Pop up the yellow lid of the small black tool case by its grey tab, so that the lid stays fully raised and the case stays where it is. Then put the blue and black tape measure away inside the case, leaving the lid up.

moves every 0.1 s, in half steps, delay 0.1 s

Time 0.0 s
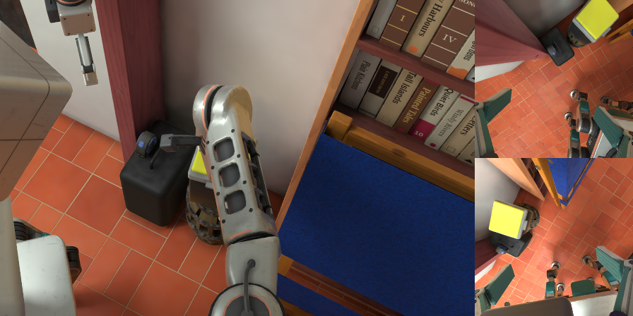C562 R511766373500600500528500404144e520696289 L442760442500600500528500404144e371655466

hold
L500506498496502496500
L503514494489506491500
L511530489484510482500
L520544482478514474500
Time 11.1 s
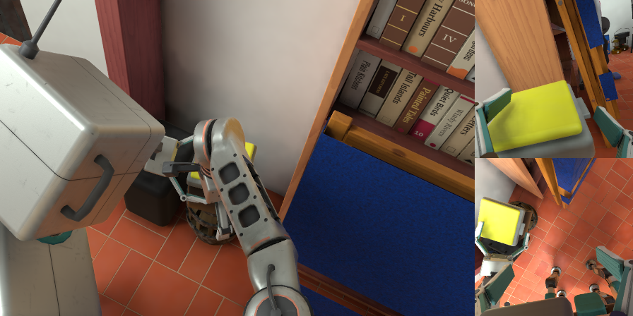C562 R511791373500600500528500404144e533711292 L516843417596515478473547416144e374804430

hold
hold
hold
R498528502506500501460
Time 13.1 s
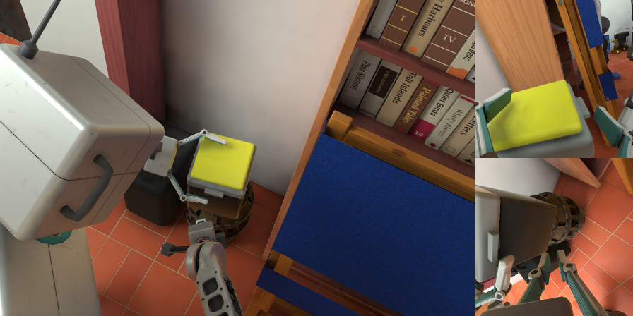C562 R509868388498578562527560425016e525778273 L516843417596516478473546416144e374803430

R512570545518502498500 L507518513
R512554547512502499500 L508518519
R514542546 L506512521
R512524539 L506506521500498500500
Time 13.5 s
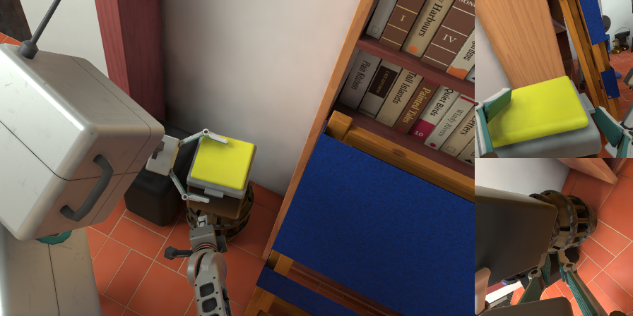C562 R510880396498571570527568432016e515789277 L517846419596515478473546416144e375804430

R511510531 L504504518
R510502521 L503508510496500502500
R505500513 L500514502492500503500
R503502508 L499514494487500505500
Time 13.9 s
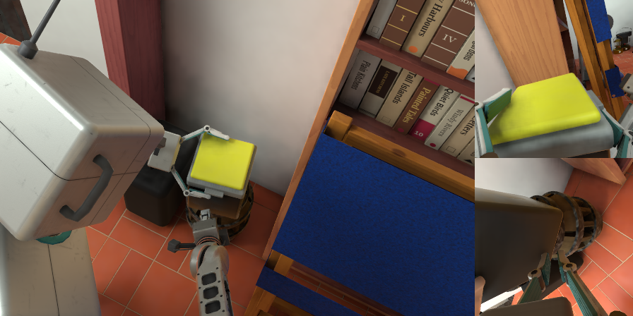C562 R511882401499571570527568432016e513788285 L518847422596515478474545415144e377805431

R503504508 L495514489483500506500
R503506510 L493516485481500506500
R503508512 L492516481477500508500
R505510515 L492514477473500509500
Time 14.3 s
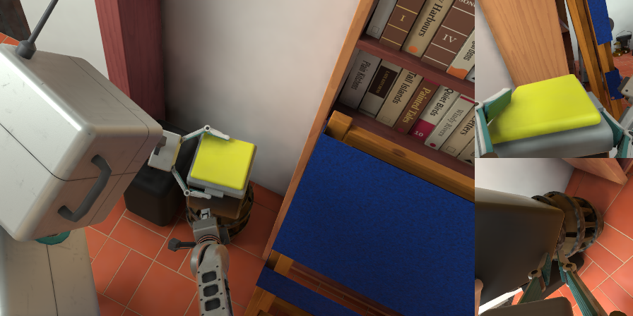C562 R512882402499571571527568432015e512787287 L518846421597514478474543414144e377805430

R507510515 L491514473469500511500
R507506513 L491514473
hold
hold
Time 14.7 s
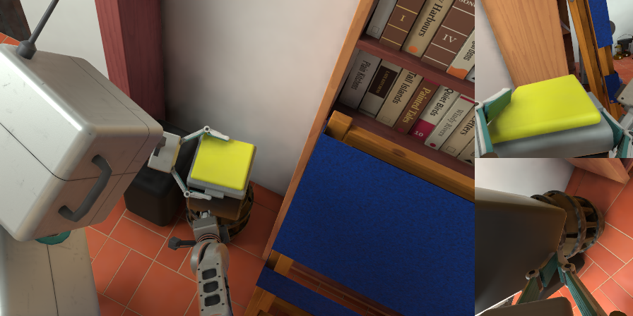C562 R511884403498571571527568432012e511787289 L518845420597513479475540412144e377805429

hold
hold
L492518483473504511500
L491512485471504513500
R504498502 L493508491475504512500
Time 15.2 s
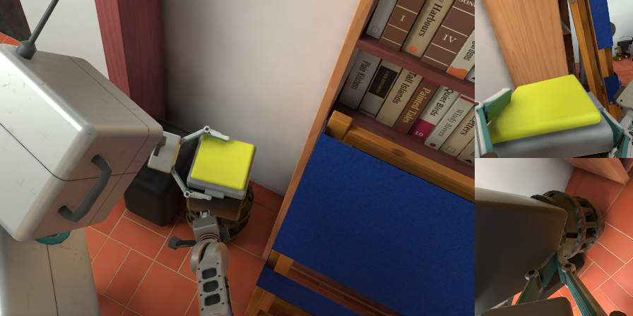C562 R512884403499571570526568432012e511787290 L518845420597513479475538411144e377805430

R502494496 L494506495483504510500
R499490488 L496496500491502507500
R498486480 L500482504495500506500
R494484475 L501466508
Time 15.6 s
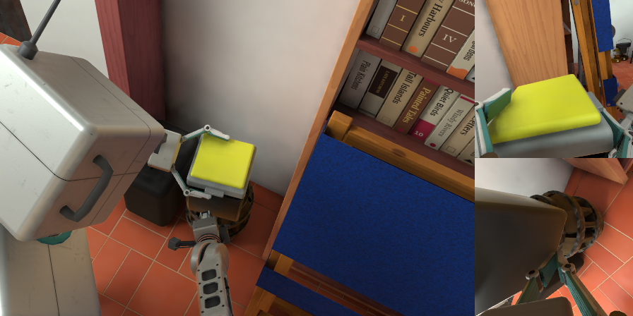C562 R512883402499571570526568432012e512788287 L518844420596515478474535410144e376803433

R496482476502500500484 L505454511498498502500
R496484482 L506464503510492505500
R495490487 L505478492521484510496
R497494494500500500500 L499488486531482517500
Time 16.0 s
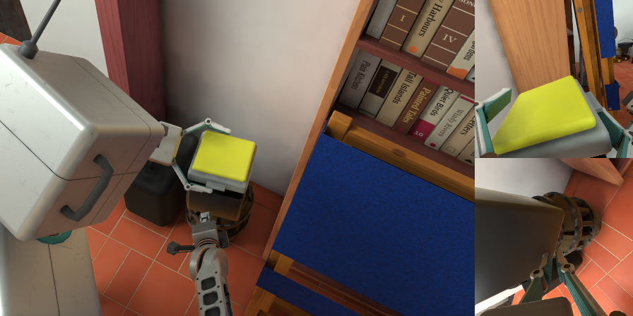C562 R511880398499571571527568432000e514789280 L518838422596517480475536410144e375800438

L493494485532482519488
L489500489536482522500
L487504491536482522489
L487504491536480522500
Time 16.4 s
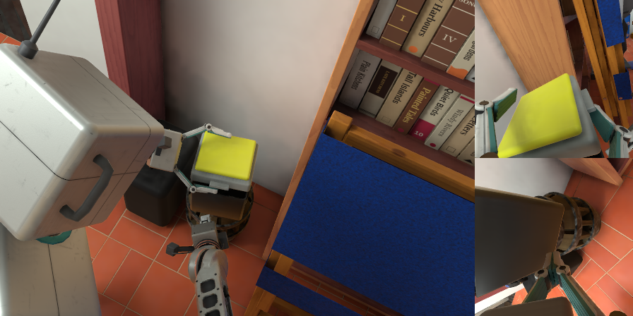C562 R511879397499571571527568432000e514789279 L518836419595529495480550416130e377796445

L489504493536480520487
L491506493536478518500
L493506493536478518488e521546444
L495508493536476518500e523552428
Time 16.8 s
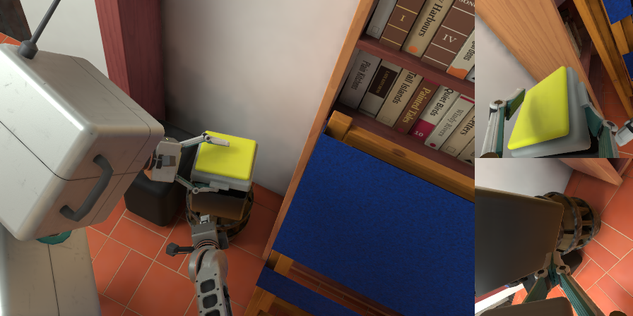C562 R511879397499571571527568432000e514789279 L516836418591540514483566427107e380799442

L496502496535476515488e526552420
L498490500531474515500
L499474506525474512488
L501464508517476514500
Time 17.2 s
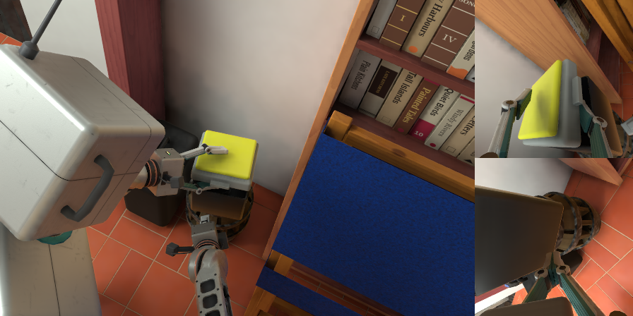C562 R511879397499571571527568432000e514789279 L515837417583543535485578440084e384808429

L503462508509478513488
L503464510503482512500
L504464516497484512486
L506468523485488513500
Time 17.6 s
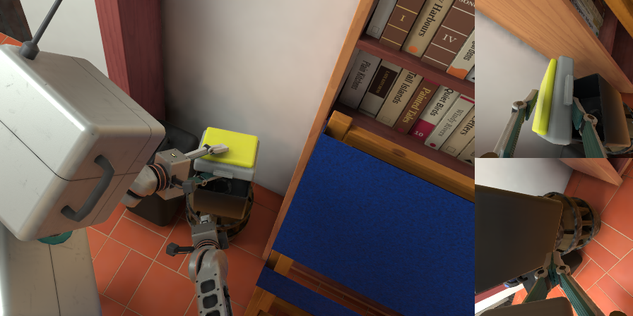C562 R511879397499571571527568432000e514789279 L516831418574546549486582444061e390814417

L507472527473492513490e534510477
L509474533463496512500
L508476539461500512500
L508478541459500512500
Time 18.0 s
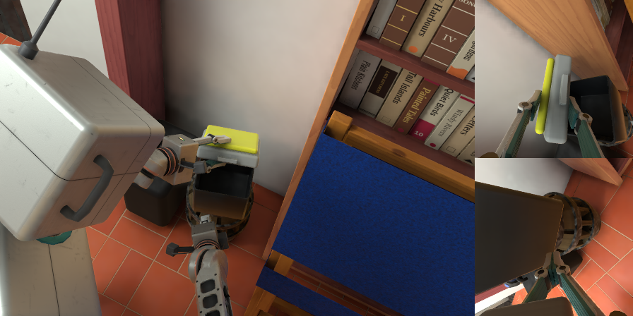C562 R511879397499571571527568432000e514789279 L517824423567558546484572432048e396816412

L510482543459500512500
L512486545458498514500
R500500500 L512488545458498514500
L512492545460500514500
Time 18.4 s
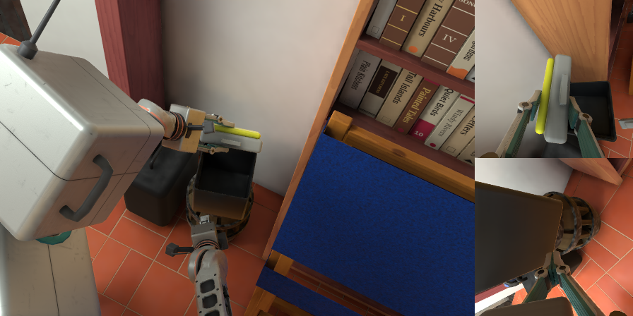C562 R511879397499571571527568432000e514789279 L519820431564572528480550416048e405817411

L512496543461500512500
L512500541465500511500
L513500535469498509500
L509502527477498506500
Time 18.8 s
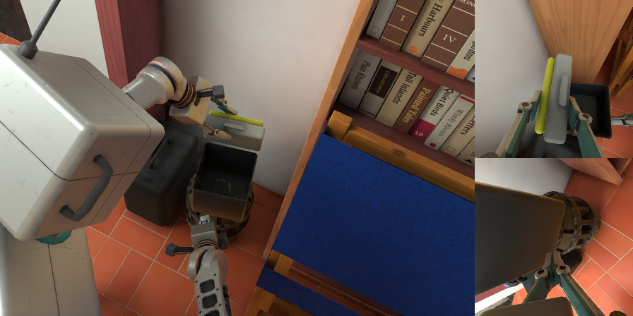C562 R510879397499571571527568432000e514789279 L520818439559581508476527407048e418817413

L508504521484498504500
L505504513
hold
L502504502498498502500
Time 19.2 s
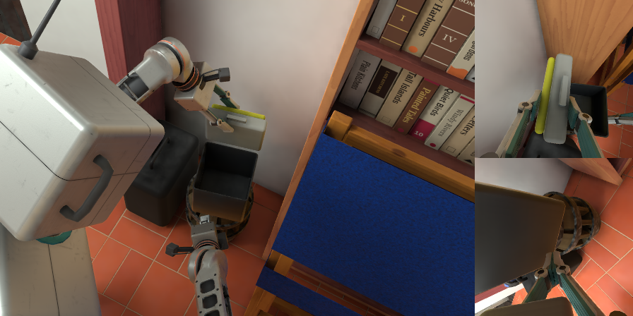C562 R511879397499571571527568432000e514789279 L522818443556583499476516404048e423815417

hold
hold
L500504498498498502522
L500504496
L509504493500498500500
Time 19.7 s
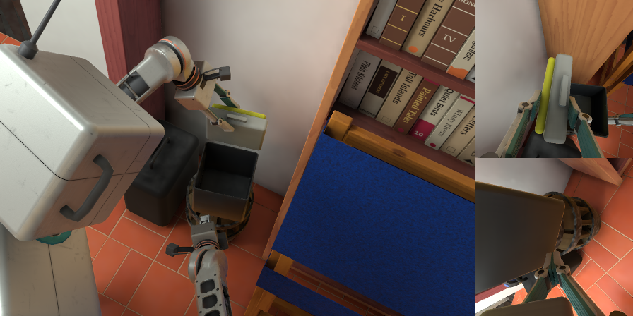C562 R511879397499571571527568432000e514789279 L522818444556583500477515404048e423815417

R502500500 L515500491504498500500
R518500498496502498500 L517476492508498499500
R537498495492504495500 L511450489512500499500
R551496495491504493500 L510432483514500497500e542492498
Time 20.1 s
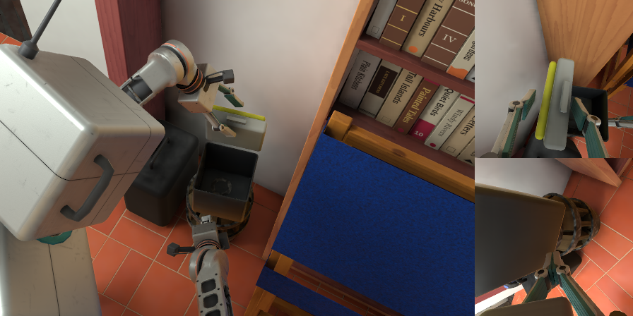C562 R512879397500571570527567431000e514789279 L524816442557582503478518404070e425815416

R553496495489504493500 L509428473514500497488e549492489
R548498499490504495500 L511446445510496501500e552496465
R542498504490504495500 L512470417507494507500e550498440
R529498511 L510494392503488510500e542500420
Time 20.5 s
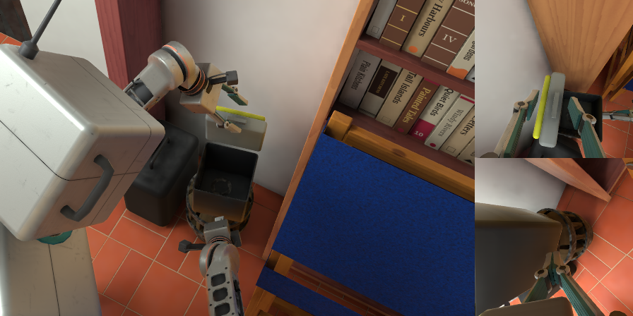C562 R521879397504575566527562427000e517784282 L526805436557582510479526406058e433814414

R514498519 L503512386501482512500e522502434
R502500522 L482530412499472510500e487508465
R500500524 L461548448497464508500e455514490
R498500526 L443562488498460504500e430520493
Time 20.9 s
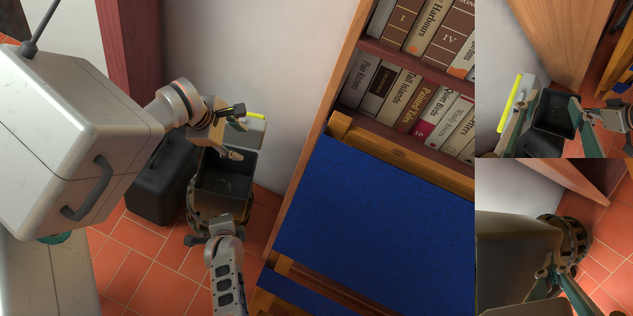C562 R524879399506577564527560425000e517782287 L525807418550585517490526404058e437814404

R498500524 L434566514496458502500e418520496
R496500524 L431568528496456500500e412516500
R498498522 L431566532496456500500e413510504
R498498516 L431566532496456500500e415506502
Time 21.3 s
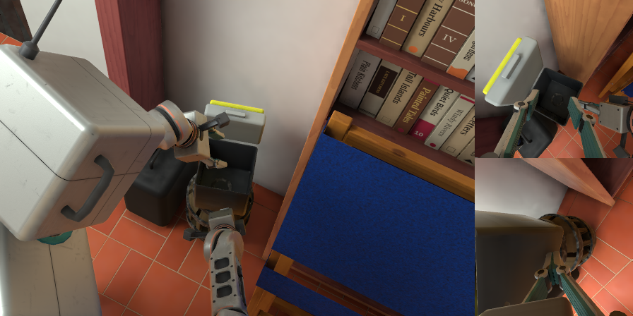C562 R523878403506577564527560425000e516782291 L514819420543586528515524404058e423818403

R498500504 L431566532498456502500e420504500
R494502483 L429568531498456502500
R492502459500500500530 L429566531498456502500
R494498439502500500500 L429566531498456500500
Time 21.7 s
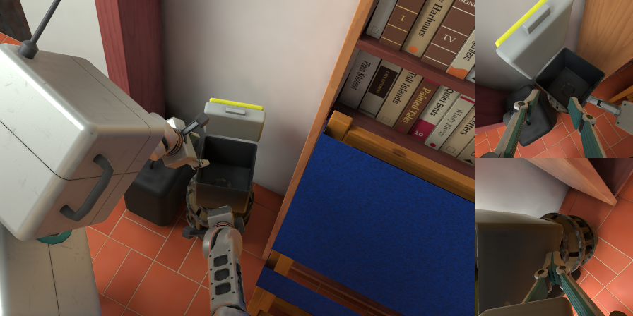C562 R523878403506577564528560425000e515781292 L501831425534586537540522411058e409818403

R499492426 L431566532498456500500
R504486412504500502500 L429566531496456500500e439494488
R512482399506500503500 L428566533496456500500e443492488
R514478391508500503500 L426564537494456497500e441490490
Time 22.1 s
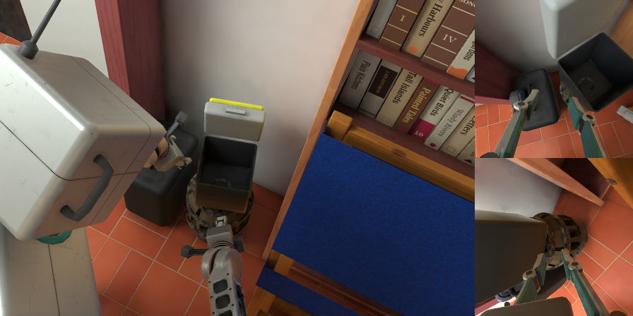C562 R523877390506576565527561426030e520783278 L489842431523587543563520425058e397818401

R516476393 L426562539494456495500e440486492
R513480411506498503500 L425558545493458491500
R510486433 L427554551491460489500
R504494460 L426548555487462485500
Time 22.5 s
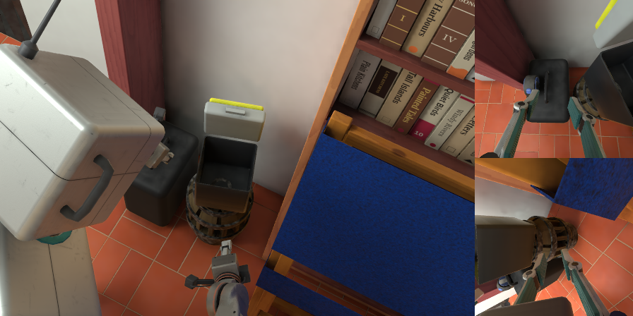C562 R526873372505573568527564428030e524782257 L475853438515588545581515443058e386815400

R502498482 L430542556488466483500
L443532547490474483500e434472518
L458522536493480487500e450476517
L476512522e471486511
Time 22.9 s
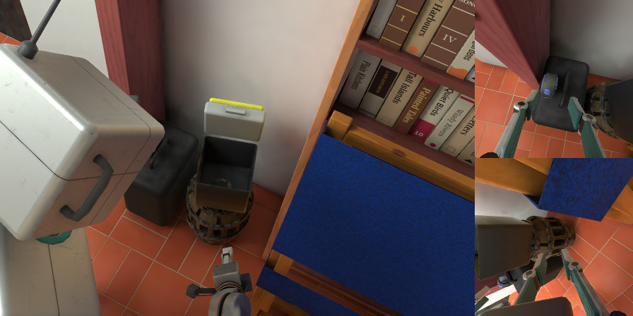C562 R526872369504573568527565429030e525781252 L464860447516590541591503460058e373811401

R500500500 L489504509498494496500
L498502502
hold
hold
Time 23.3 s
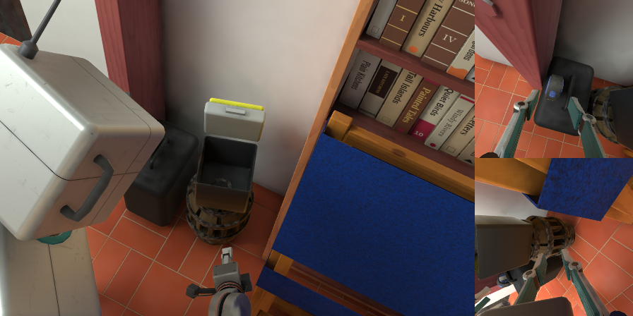C562 R526872368504573568527565429030e525781252 L462861449516590540593500463058e369809403

L500500500
hold
L500498500
L502496500
L502496500
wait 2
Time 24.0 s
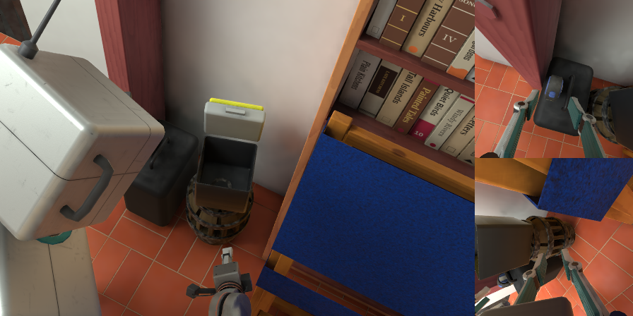C562 R526872368504573568527565429030e525780252 L462861449516590541593500463058e370809402

L500504502500502502492
L503520510494506503500
L506538521489510505500
L509550527487510505500
L510552525489508505500
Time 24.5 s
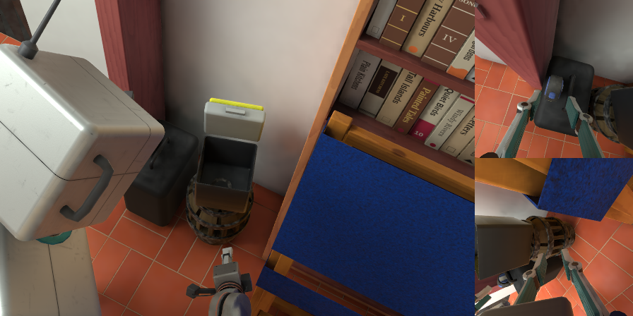C562 R526872368504573568527565429030e525780252 L463864451516591538592500461050e371809405

L510550523
L508548519496502502500e509498531
L506546517498502500500e505498527
L507540515
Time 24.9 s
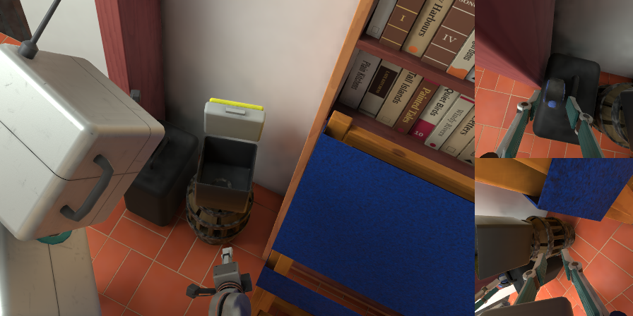C562 R526872368504573568527565429030e525780252 L464873455515593532590501457050e373809411

L505528509
hold
hold
R500500500 L500500500500500500460
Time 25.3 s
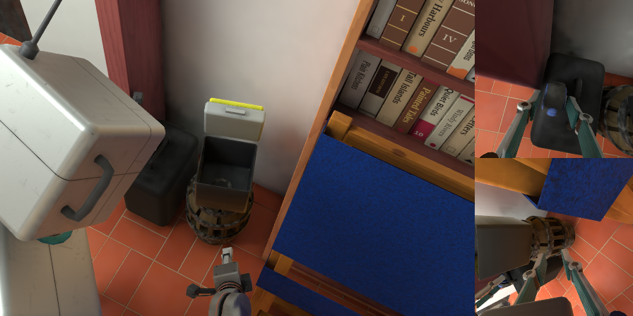C562 R526872368504573568527565429030e525781252 L465879457515594532590500457050e374809414

L498500500500500500460
L500500500500500500460
L500500500500500500461
hold
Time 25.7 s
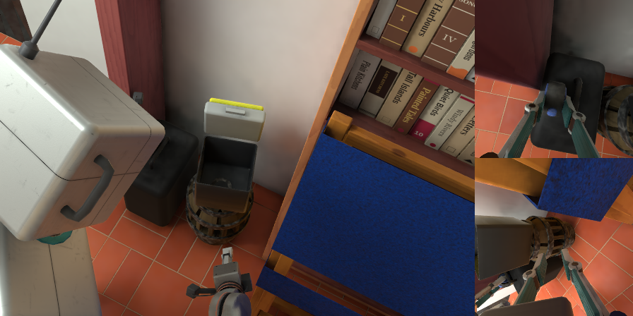C562 R526872368504573568527565429030e525781252 L465879457515593532590500457031e374809414

hold
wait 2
L498474496
L501448492498500500500
L512422483494500497500
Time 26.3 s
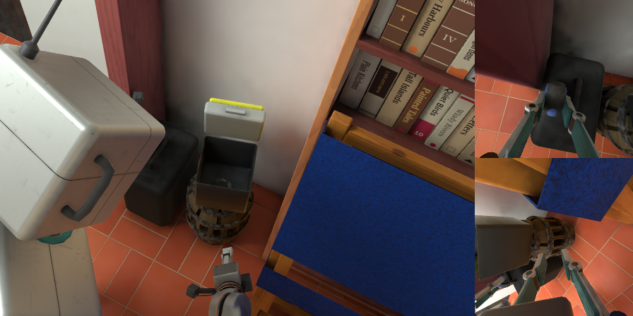C562 R526872368504573568527565429030e525781252 L465877456515594532590500457031e374809413

L523410472488500495500e517510488
L540404456479500492500e538518484
L555398445473500489500
L566396438469500487500
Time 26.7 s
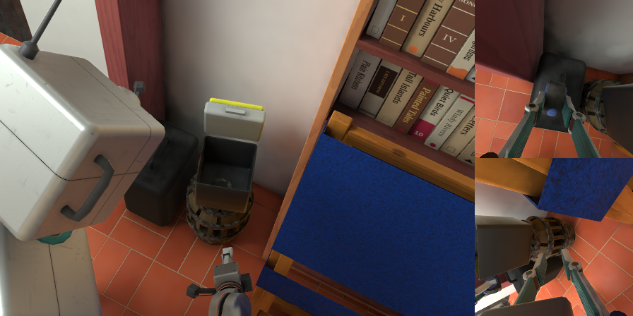C562 R526872368504573568527565429030e525781252 L470861451519595524590493457031e376811411

L568394436467500487500
L569394434467500487500e602526484
L573396435469500487500e602518504
L582406438481498490500e588506547
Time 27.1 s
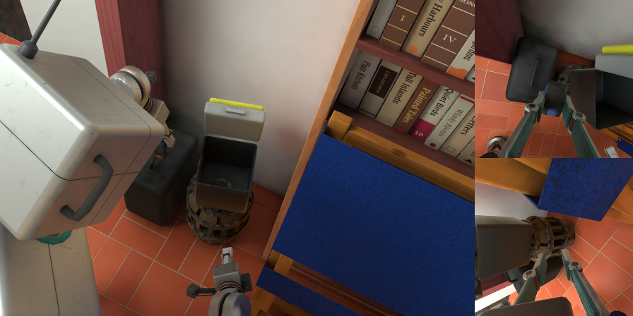C562 R526872369504573568527565429030e525780252 L481842440527596505589477460031e392816406

L592422441497492494500e588498565
L593450451514488501500
L590474460527484507500
L581492474537484510500
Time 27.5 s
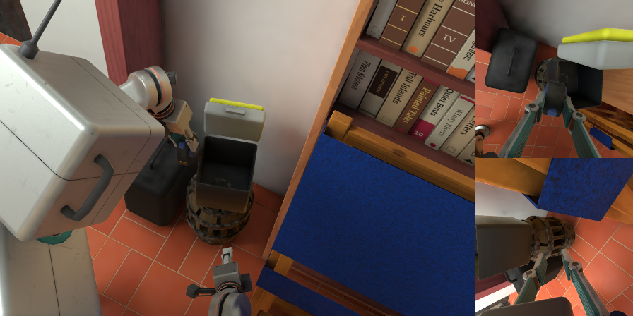C562 R526872368504573568527565429030e525781252 L497830430529596507590475465031e408817414

L572502481541484510500
L568508484541484510500
L570512487537484512500
L569514495525486512500
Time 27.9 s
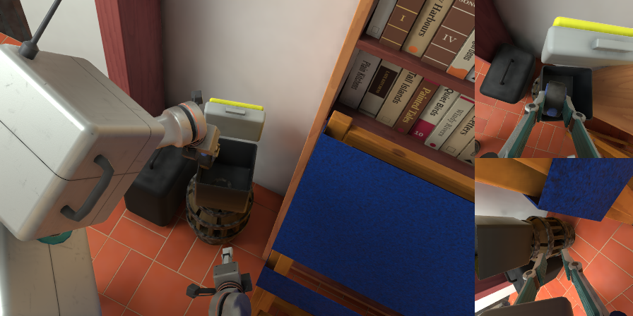C562 R526872368504573568527565429030e525781252 L510831427519593532595491470031e425816410

L564514500509486513500
L550512507495490512500
L535510507487492509500e549486475
L518506506488496503500e526492484
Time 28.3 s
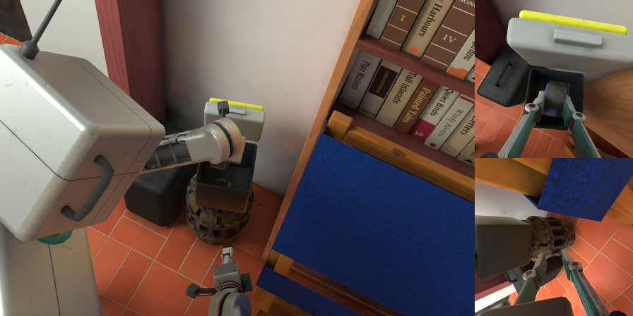C562 R526872368504573568527565429030e525781252 L521834427508592539597500478031e440813405

Le509496493
hold
L500500500
hold
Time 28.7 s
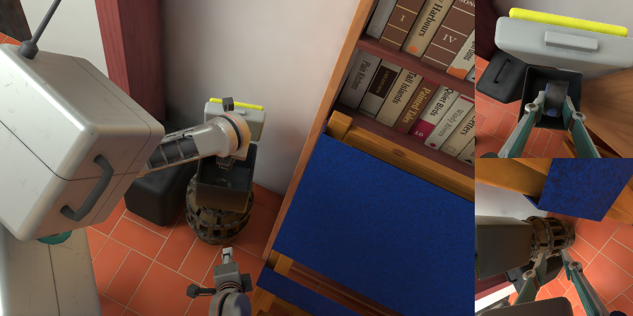C562 R526872368504573568527565429030e525780252 L522834427508594535598500479031e443812403

hold
L500526502
L500556504
L499588508
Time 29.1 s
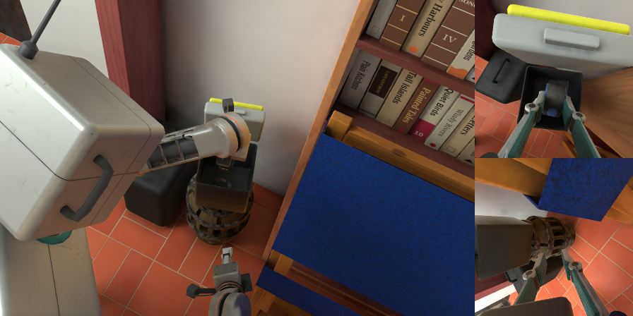C562 R526872368504573568527565429030e525780252 L522837427508593535598500479031e442812404

L501602508e468496581
L501606508e473492576
L499606508e478490562
L500598504e484492543
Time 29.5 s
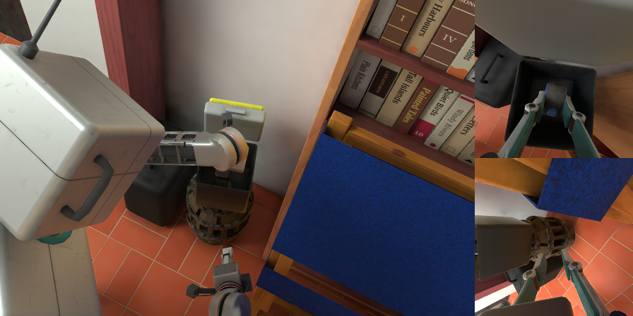C562 R526872368504573568527565429030e525781252 L523855429507593535598501479031e437812417

L500588502e491494529
L500566500
L500546500
L500530498
